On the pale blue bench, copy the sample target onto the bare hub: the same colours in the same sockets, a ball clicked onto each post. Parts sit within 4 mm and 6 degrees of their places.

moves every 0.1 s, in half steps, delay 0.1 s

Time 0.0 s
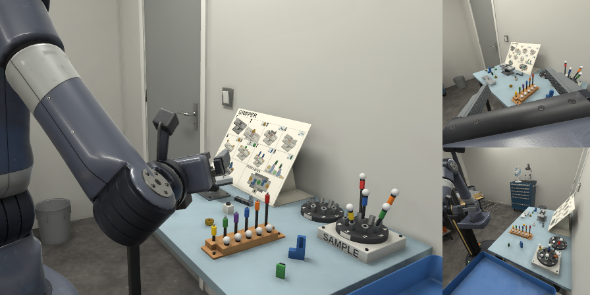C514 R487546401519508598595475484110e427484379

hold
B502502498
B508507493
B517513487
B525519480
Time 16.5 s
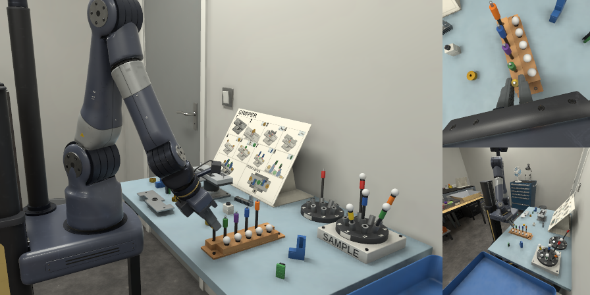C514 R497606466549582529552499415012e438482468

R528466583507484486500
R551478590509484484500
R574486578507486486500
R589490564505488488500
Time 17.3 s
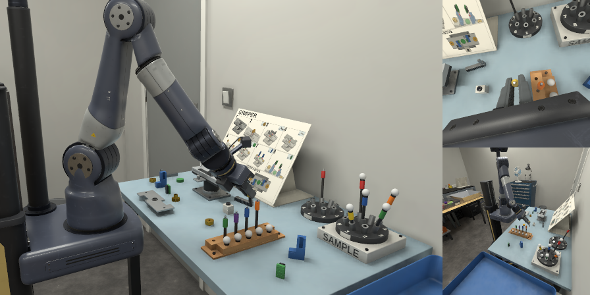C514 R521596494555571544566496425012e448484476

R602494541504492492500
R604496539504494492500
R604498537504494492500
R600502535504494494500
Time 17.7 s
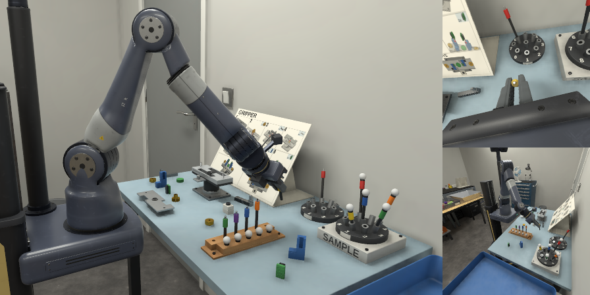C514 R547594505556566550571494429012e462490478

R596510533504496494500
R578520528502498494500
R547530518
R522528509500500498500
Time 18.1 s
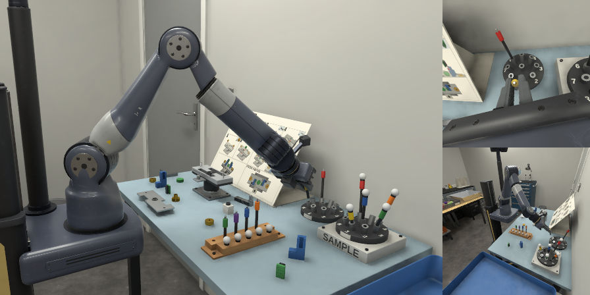C514 R567596512556563554573493432012e475500481

hold
R500502498
hold
hold
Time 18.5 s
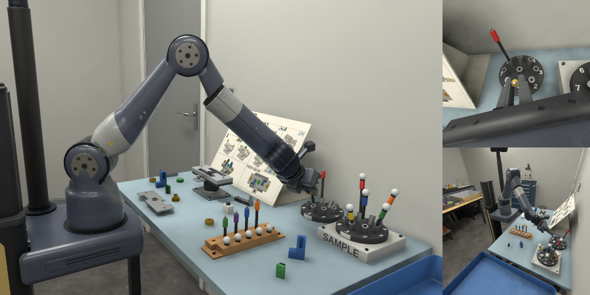C514 R570600514557562554573492432012e479503481

hold
hold
R496498498
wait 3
R500500500
R500504502
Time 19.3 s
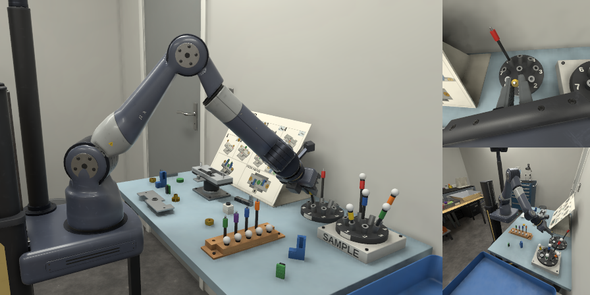C514 R570600513557562554573492432012e479503481

R500508504502500498500
R500510504
R500510502
R500508502
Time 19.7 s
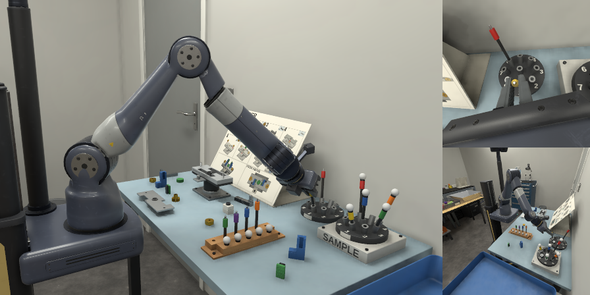C514 R570602514557561554573492432012e480504482

R500508502
R502510502
R502510502
R500510502
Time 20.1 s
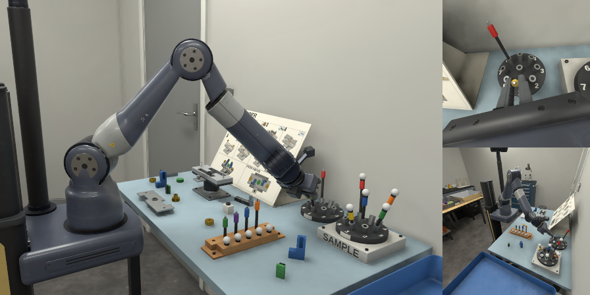C514 R571604515557561554573492432012e482506482

R500510502
R502510502
R502508502
R500506500
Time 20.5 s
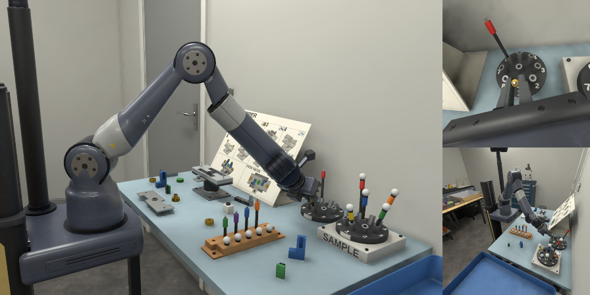C514 R571606515557561554573492432012e483507482

hold
hold
R498498500500500500513
hold
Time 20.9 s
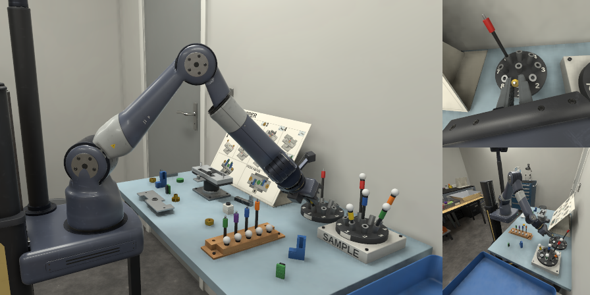C514 R572607515557561555573492432012e484508482

hold
hold
R498498498
R494482496
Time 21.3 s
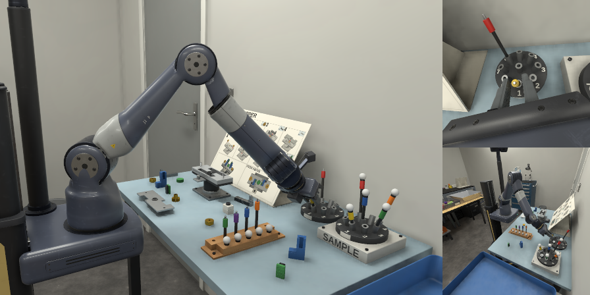C514 R572607515557561554573492432025e484508482

R490462493
R473448481
R452444468498502502500
R434448455496502506500
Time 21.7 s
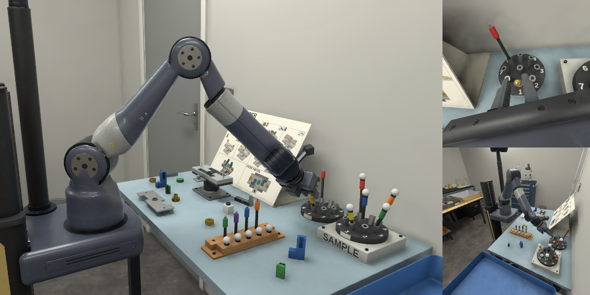C514 R569600513557561554573492432025e479503481

R421460446496502508500
R415472442496504508500
R411478440496504508500
R409484439496504508500
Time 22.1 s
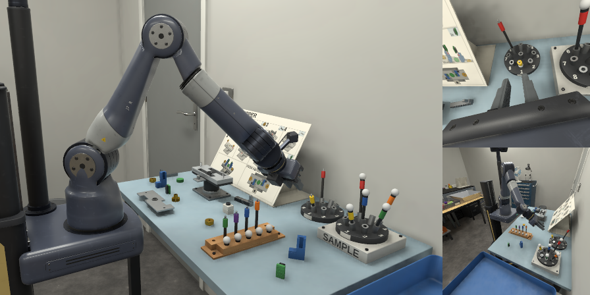C514 R552592502555565551572494430025e464492477

R409490441496504508500
R409496439497502510500
R409502439497502510500
R409508439497504510500
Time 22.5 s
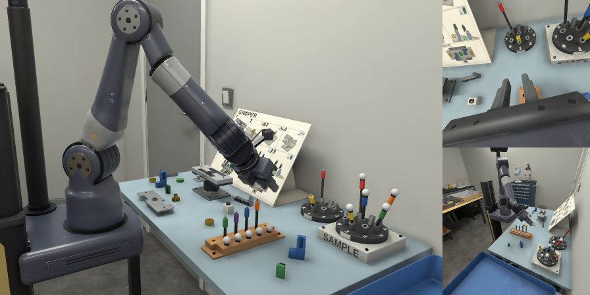C514 R532589489553570548570496429025e449484473

R409514439496504508500
R413522442496504508500
R419532446496504508500
R442538463496502506500
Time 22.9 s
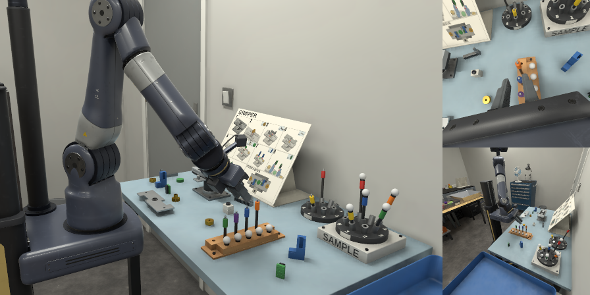C514 R513592476550574545568499426025e438481470

R471542481498500504500
R490532493
hold
hold
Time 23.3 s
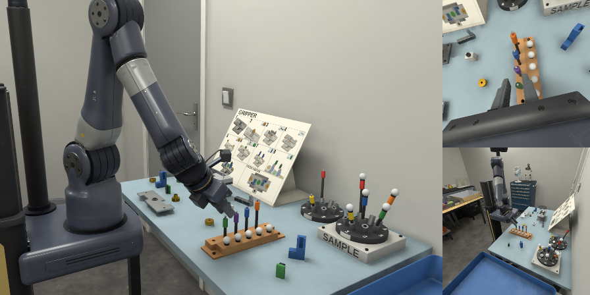C514 R504600470548576543567500426025e441483466

hold
hold
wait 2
R502500502
hold
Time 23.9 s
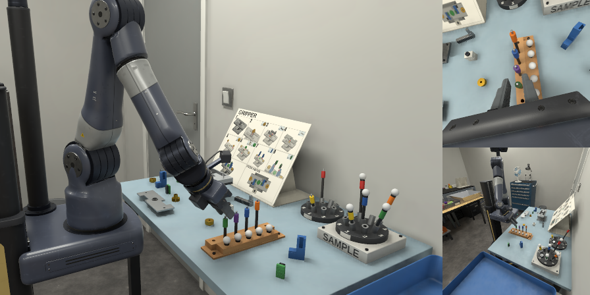C514 R504600470548576543567500426025e441483466

hold
hold
R498516500498500500500
R498532498
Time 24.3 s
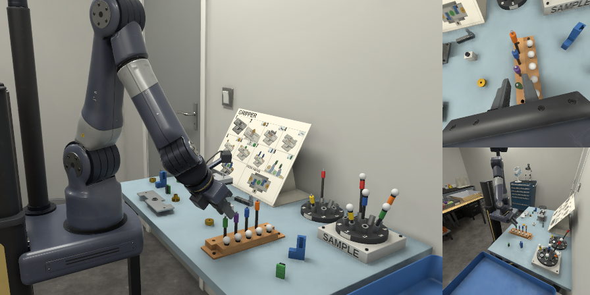C514 R505600471548576543567500426025e441483466

R498536498
R498530500
R500516500
R500506500
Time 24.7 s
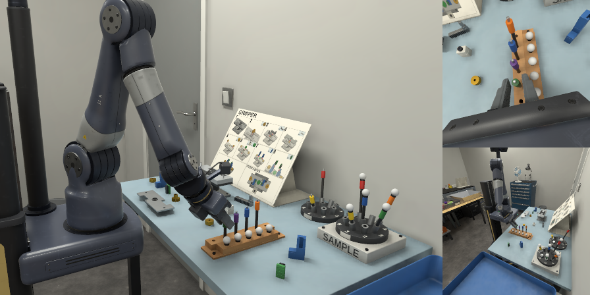C514 R504608470548577543567500426025e448486462

hold
hold
R500498500500500500476
hold
hold
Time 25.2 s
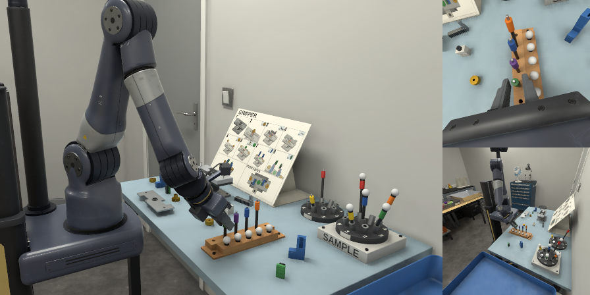C514 R504608470548577543567499426020e448486462

hold
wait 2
R500498500
R500482500
R500462502
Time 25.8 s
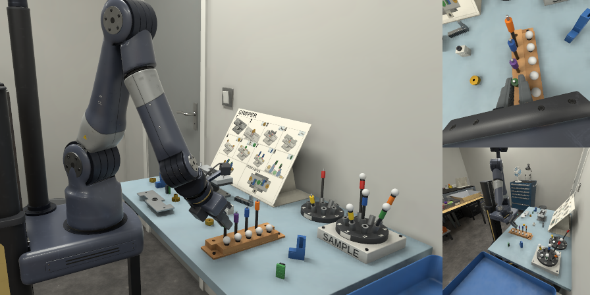C514 R504608470548577543567500426012e448486462

R502444504500502500500
R506430510502504500500
R517422525504508504500
R530420541508514508500
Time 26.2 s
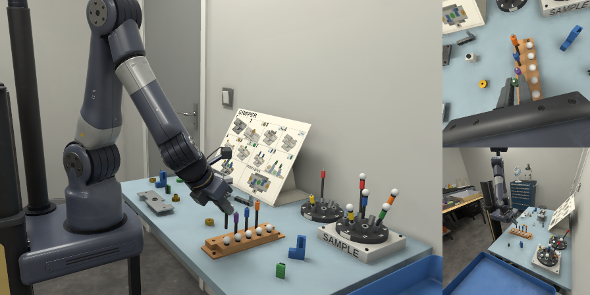C514 R505596471549577542566500425012e437481469

R547434554511518511500
R563456559513520511500
R579478554510520509500
R591492547508518510500
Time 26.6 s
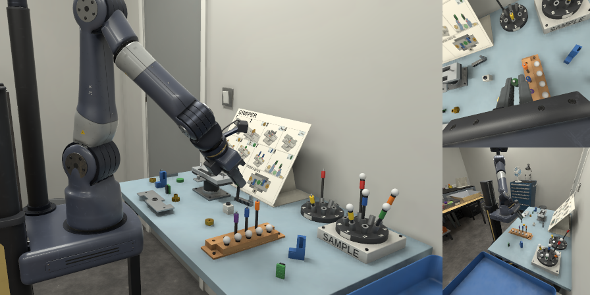C514 R515582482548577541555510417012e429479476

R598502541508514508500
R600508537508512506500
R598512531506512506500
R600512529506512504500
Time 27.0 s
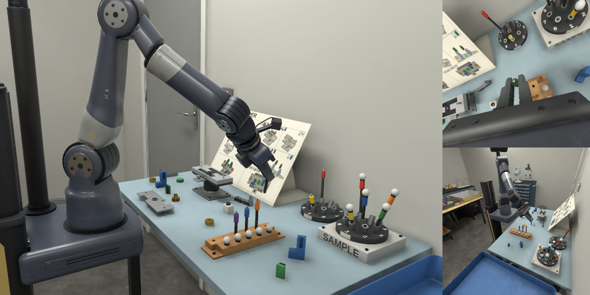C514 R536582492547578540545518413012e444483477

R600514529506510504500
R597516527504510504500
R599518525504510504500
R599518525506510504500
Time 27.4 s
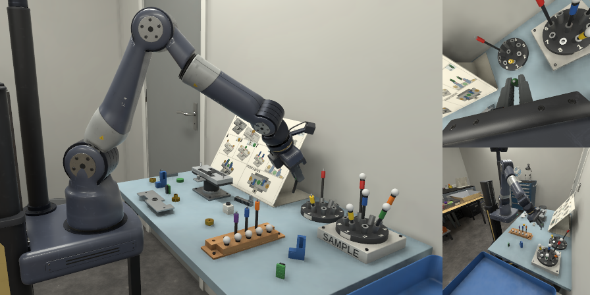C514 R555584498547578540538522410012e462490479

R601520525506510504500
R595524525504508504500
R589530526504508504500
R577534524504508502500
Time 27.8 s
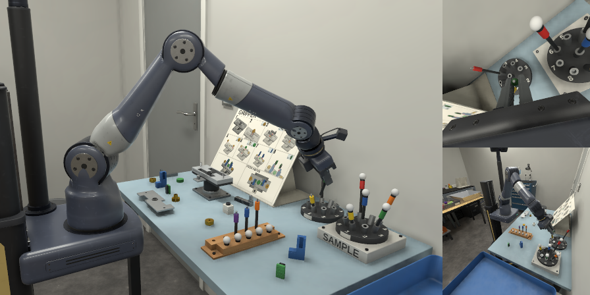C514 R580588504547579539530527409012e479503481

R547538518
R517536511
R502522504
hold
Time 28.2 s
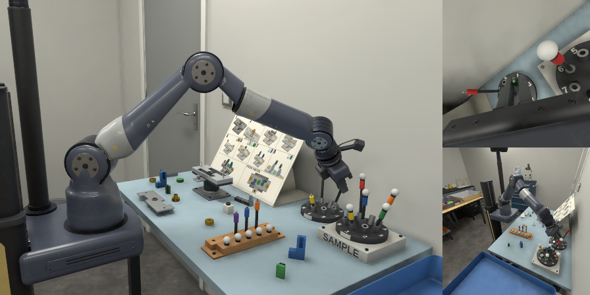C514 R591596509548579539527529408012e488513483

hold
R498500498
hold
hold
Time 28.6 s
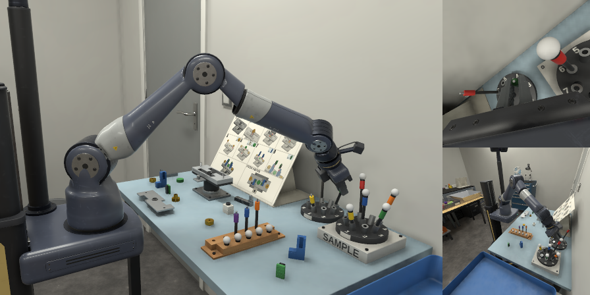C514 R591597509548579539527529408012e489513484

R496498498
hold
hold
R498498498
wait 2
R496500498
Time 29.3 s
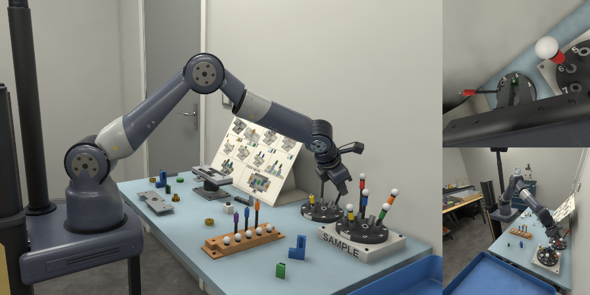C514 R591597509548579539527529408012e488513483

R494504498
R494506498500502500500
R494508498
R496508500
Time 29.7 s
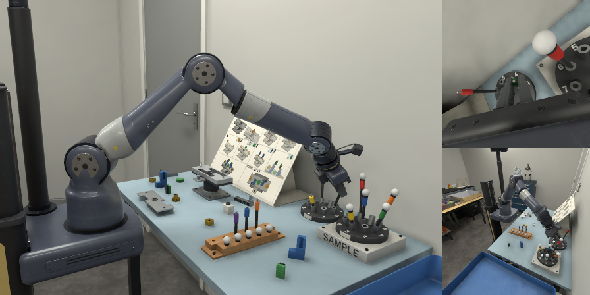C514 R590598508548579539526529408012e488513483

R496510502
R496510504
R496508502
R494512502
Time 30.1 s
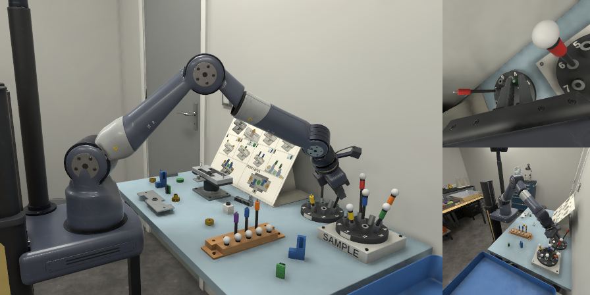C514 R590600509548579539526529408012e489514484

R494510502
R496510502
R496508500
R496508500
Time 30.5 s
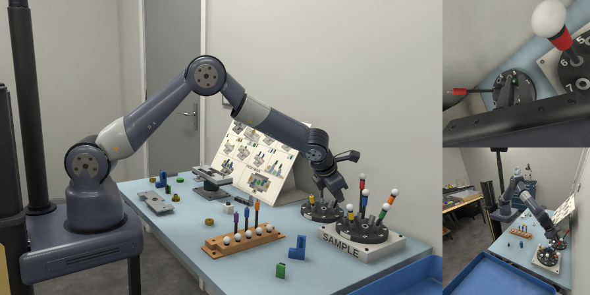C514 R590603510548579539526529408012e489515484

hold
hold
hold
R496498498500500500512
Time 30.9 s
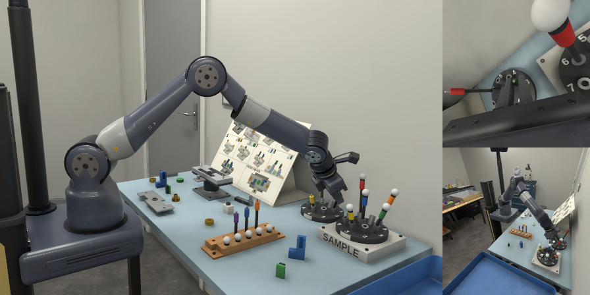C514 R589604510548578539526530408012e490515484

hold
hold
hold
R500494500
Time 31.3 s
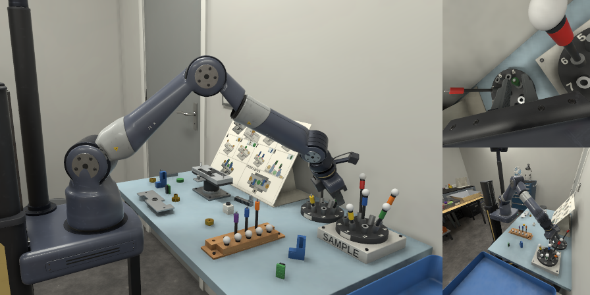C514 R589604510548578539526530408024e490515484

R504478496
R501458488
R479450475496496498500
R450454464494490496500
